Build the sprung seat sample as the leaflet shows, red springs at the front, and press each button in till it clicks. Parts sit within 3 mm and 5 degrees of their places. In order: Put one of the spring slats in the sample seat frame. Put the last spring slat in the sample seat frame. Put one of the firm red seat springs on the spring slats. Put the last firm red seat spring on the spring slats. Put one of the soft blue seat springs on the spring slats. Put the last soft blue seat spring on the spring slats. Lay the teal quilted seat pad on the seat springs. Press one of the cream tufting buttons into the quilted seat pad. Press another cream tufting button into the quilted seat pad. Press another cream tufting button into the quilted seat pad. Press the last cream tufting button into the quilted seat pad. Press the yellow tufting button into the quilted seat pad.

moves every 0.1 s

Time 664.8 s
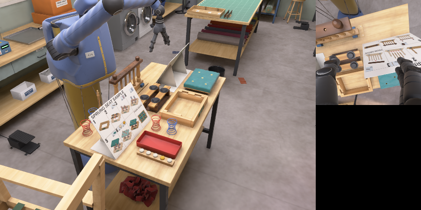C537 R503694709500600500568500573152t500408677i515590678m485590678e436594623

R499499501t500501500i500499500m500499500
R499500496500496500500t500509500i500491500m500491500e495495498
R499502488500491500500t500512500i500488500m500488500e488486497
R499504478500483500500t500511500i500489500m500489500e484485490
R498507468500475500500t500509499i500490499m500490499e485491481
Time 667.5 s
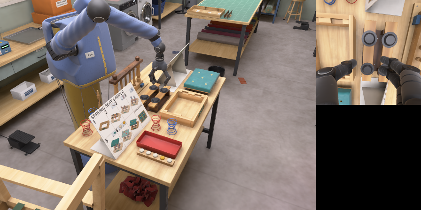C537 R503736646500600500410500544062t500457676i515541678m485541678e421595594

hold
hold
R500501502
R500510502
R500521502
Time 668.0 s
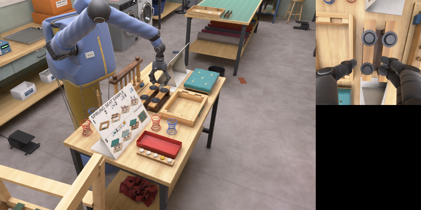C537 R503738646500600500410500544062t500457676i515541678m485541678e422596594

R501535503
R501544503e520528497
R500543503e519528498
R500536503t500504500i500496500m500496500e516525497
R500527502t500512500i500488500m500488500e512520497
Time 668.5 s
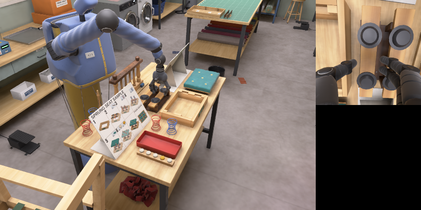C537 R504759647500600500410500544061t500457676i515541678m485541678e432609593

R500518501t500512500i500488500e508514498
R499508501t500512500i500488500m500488500
Rt500504499i500498499m500498499
Rt500516494i500489496m500489496
Rt500528489i500480493m500480493
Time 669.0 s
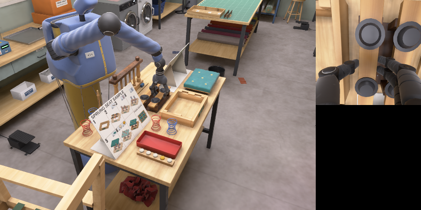C537 R504764647500600500410500544046t500465677i515533678m485533678e434612592

R500498501t500531488i500477493m500478493
R501489501t500532488i500475492m500475492
R504481500
R515482494500501500500
R529488487
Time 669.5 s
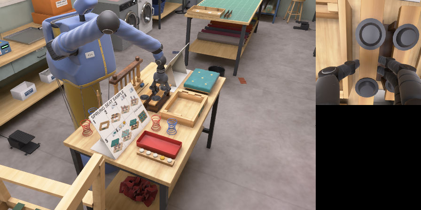C537 R507759645500600500410500544043t500467676i515533678m485533677e432610593

R543495480e512508511
R552499476e518513516
R556500476e521523513
R556500475e522534506
R556500474e524544503
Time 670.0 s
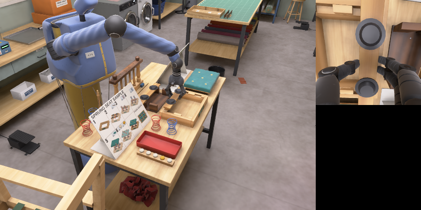C537 R535758632499600501410499544043t500467676i515533678m485533677e442620598

R555500475e525548507
R549500477e524540516
R541501482e522537519
R527502488e517530515
R514506494
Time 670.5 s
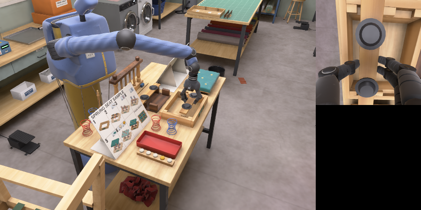C537 R559760620499600501410499545043t500467676i515533678m485533677e453640605

R506503498
hold
hold
hold
hold
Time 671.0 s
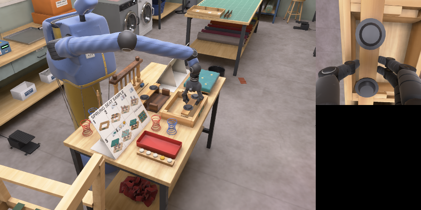C537 R561761619500600500410500544043t500467676i515533678m485533677e454641606

hold
R498499500
hold
R498498500
hold
hold
